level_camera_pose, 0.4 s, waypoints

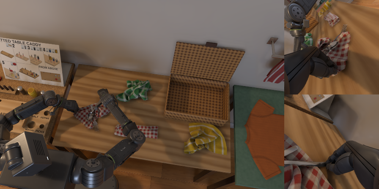R -258 1407 691, -7 99 13, -45 -14 88, 0, tips 12 35 103, 18 41 105, 4 41 105, -11 42 102, -23 44 92. L -420 1385 578, 0 100 0, -100 0 -3, 0, tips 12 -36 105, 18 -44 106, 3 -43 106, -10 -38 102, -23 -40 92. Base. Camera 1420, 1 89 45, 100 -1 0
R436852423493599513455486588000t500500500i500500500m500500500r500500500l500500500 L395846395500600500400500497000t500500500i500500500m500500500r500500500l500500500 B500500500

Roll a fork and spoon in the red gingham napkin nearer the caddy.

R438852428494599513456486588000t500503499i500499499m500499500 L396847391500600500400500497000t506464479i497522489m501512494r500499500
